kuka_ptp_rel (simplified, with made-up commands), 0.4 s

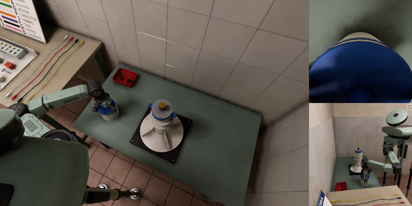R joints -69 82 99 132 102 89 137, 574 13 51, 0 0 -100, -35 -94 0, 108. Torso joints 611. Base. Camera 129 -365 1029, 47 8 -88, 11 -99 -3

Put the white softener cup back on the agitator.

PTP_REL {A1 0.11, A2 3.00, A3 -5.76, A4 1.14, A5 -6.09, A6 2.30, A7 -0.60}
GRIP(100.0)
